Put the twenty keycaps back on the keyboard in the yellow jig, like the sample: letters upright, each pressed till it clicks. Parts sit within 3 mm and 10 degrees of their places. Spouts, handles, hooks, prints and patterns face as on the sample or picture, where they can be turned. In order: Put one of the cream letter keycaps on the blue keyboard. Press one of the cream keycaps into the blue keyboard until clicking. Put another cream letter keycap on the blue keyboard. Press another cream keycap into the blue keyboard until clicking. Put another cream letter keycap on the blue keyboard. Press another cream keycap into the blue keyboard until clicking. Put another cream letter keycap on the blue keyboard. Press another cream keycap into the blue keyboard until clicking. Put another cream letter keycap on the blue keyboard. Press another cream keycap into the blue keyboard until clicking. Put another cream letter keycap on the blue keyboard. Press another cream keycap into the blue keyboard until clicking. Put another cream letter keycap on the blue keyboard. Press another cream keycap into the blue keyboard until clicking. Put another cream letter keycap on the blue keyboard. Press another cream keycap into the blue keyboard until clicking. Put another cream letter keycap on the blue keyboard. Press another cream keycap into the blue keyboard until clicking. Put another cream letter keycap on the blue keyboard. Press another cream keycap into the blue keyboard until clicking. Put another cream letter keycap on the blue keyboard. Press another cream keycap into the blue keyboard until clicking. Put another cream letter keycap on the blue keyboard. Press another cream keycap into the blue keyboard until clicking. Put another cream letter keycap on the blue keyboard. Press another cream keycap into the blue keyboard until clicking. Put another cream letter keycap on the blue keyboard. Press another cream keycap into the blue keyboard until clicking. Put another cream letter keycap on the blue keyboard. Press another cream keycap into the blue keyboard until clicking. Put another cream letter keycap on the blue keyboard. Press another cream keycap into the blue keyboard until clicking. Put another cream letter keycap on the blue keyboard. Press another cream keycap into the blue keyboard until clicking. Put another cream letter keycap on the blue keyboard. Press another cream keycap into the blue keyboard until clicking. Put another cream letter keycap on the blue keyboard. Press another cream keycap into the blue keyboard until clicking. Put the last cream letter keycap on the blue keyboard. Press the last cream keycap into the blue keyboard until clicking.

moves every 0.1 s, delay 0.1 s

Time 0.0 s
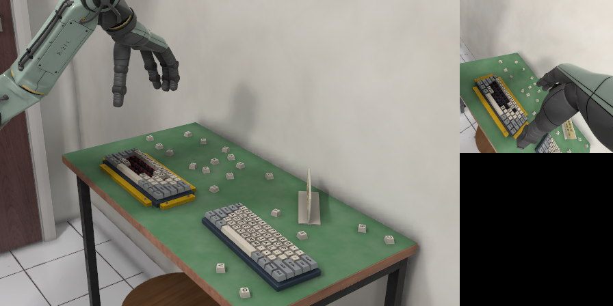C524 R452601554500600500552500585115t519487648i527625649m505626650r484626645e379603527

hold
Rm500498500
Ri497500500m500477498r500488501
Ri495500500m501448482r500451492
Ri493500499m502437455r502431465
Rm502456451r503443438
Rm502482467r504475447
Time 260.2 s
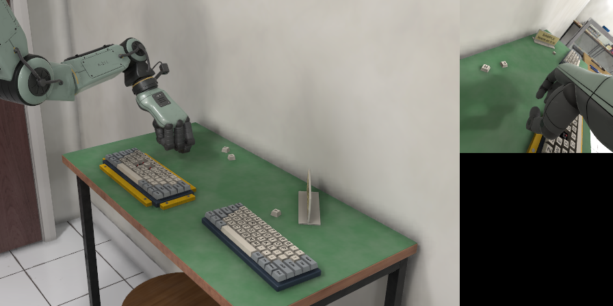C524 R468655600504600506572501431011t522535629i523577631m508552590r487549580e396590540

R542505526506493499500
R541505525505492499500
R538505523505493499500
R532506520505494500500
R524506515504496500500
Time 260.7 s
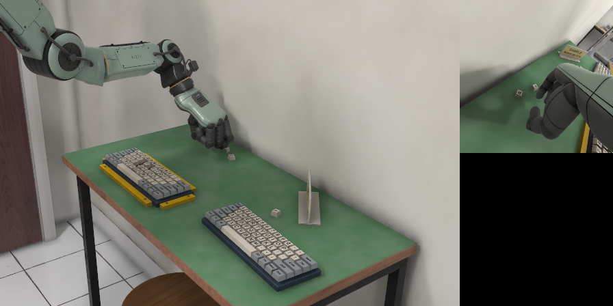C524 R490658614503599515581507442011t522535629i523577631m508552590r487549580e410581551

R515506509503498499500
R507504504
hold
hold
hold
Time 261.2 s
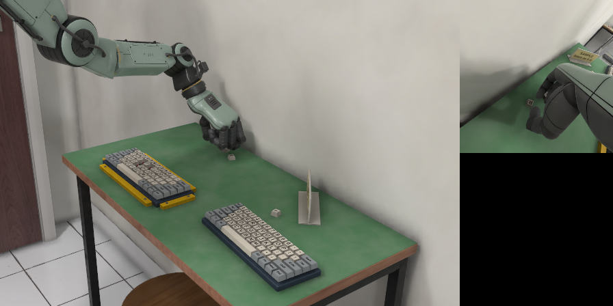C524 R495660617503598518583508444011t522535629i523577631m508552590r487549580e416575556

R504504503500499500500
R507508505500498500500t500502500i500498500
R506508504t500502499i500498499m500500499
R502507502t501504498i501496498m500500497r500500497
Rt500502500i500498500m499500500r500499500
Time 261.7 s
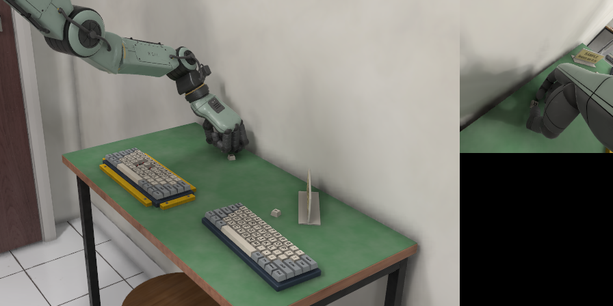C524 R497663619502598518584508446008t522537628i524576630m508552589r487549580e419571559

Rt500499500i500499500m499500500r500499500
Rt500501500i500498500m500500497r500501497
Rt500501500i500498500m500500501r500501501
Rt500503501i501496501
Rt500504501i501496501
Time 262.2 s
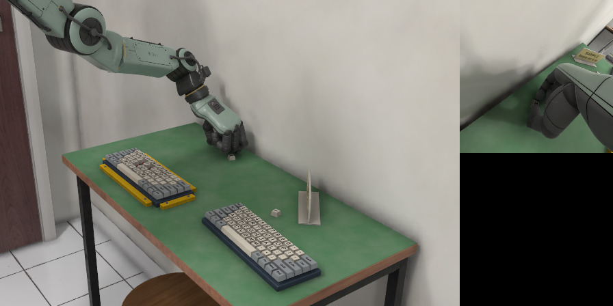C524 R497664619502598518584508446005t522539628i524573630m508552588r487549579e420570560

R500500500i500497500
Rt500500499
Rt500501498i500497498m500500499r500500499
R500500500500499500500t500502498i501496498m500500496r500500496
R499496499500494500500t500503499
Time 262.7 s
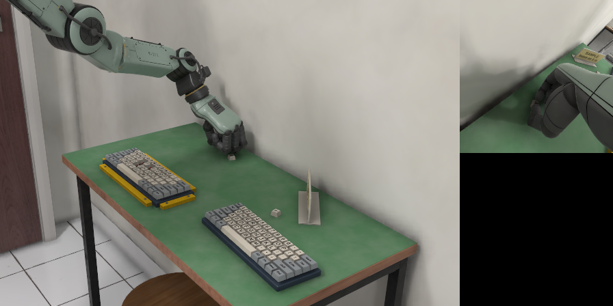C524 R497664619502598518584508446001t522540628i524570631m508552589r487549579e420570560

R496492497500490500500m500500496r500500496
R494491495500485500500m500500496r500500497
R493491495500482500500m500500496r500500497
R493493495501481500500m500500496r500500497
R493494496501481500500
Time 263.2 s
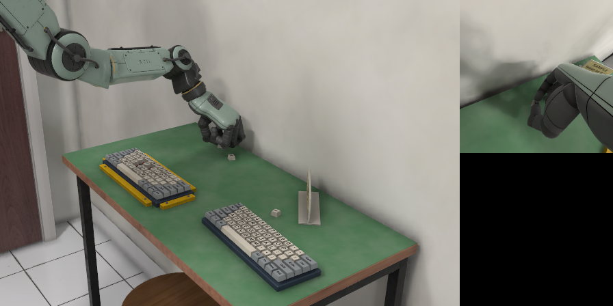C524 R494659617498598518595508469001t522540628i525569631m508552582r487549573e413580550

R493495495500481500500m500501498r500501498
R493495495500481500500
R492495495501481500500
R492495495501481500500
R493495495500481500500
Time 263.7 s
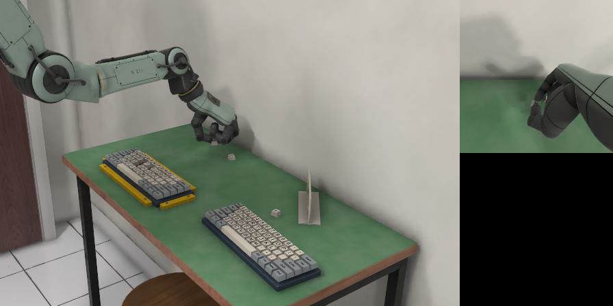C524 R490657615492598516600508504002t522540628i525569631m508553579r487550571e407588538

R493495496500480501500
R493496496500480501500
R493496495501481500500
R492496495501481500500
R492496495500481500500
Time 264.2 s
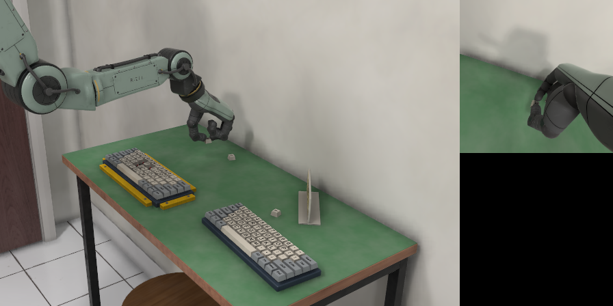C524 R486654612486598512591508540002t522540628i525569631m508553579r487550571e405591531

R493496496500481500500
R493496496500481501500
R492496495500481501500
R492496495500481500500
R492497495500481500500
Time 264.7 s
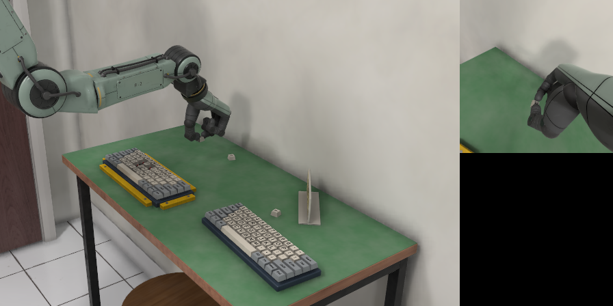C524 R481652609483598506571508570002t522540628i525569631m508553579r487550571e405592528

R493496496500481501500
R493497496500481501500
R493497496500481500500
R492498495500481500500
R491498495500481501500
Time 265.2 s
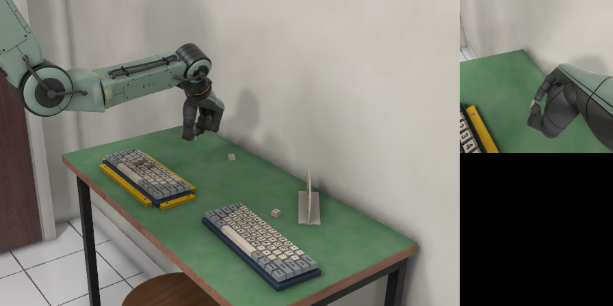C524 R477650607482598499541508591002t522540628i525569631m508553579r487550571e409591528

R492498495500481501500
R493498496500481500500
R493501496500483500500
R494502497500487501500
R497501498500493501500
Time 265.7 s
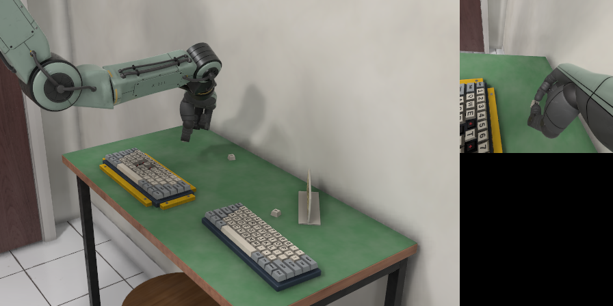C524 R473650604483598493508508599002t522540628i525569631m508553579r487550571e413589529

R499500500
hold
R500500500
hold
R500501500
Re501493500
Re501486501
